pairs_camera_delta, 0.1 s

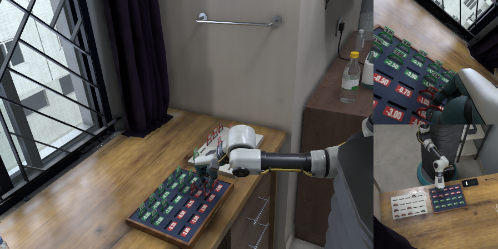R 60 184 1091, 3 85 53, -79 -31 53, 0, tips 16 38 124, 17 52 126, 7 45 66, -9 41 59, -21 40 54. Base. Camera 1531, -9 -86 -50

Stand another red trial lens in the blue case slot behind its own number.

position x=-1 y=+6 z=+5 grip=+1 thumb thumb_x=+1 thumb_y=+6 thumb_z=-2 index index_x=+1 index_y=-6 index_z=-2 middle middle_x=+0 middle_y=+0 middle_z=+0 ring ring_x=+0 ring_y=+0 ring_z=+0 little little_x=+1 little_y=+0 little_z=+1 | base forward=+0 left=+0 turn_left=+0.0
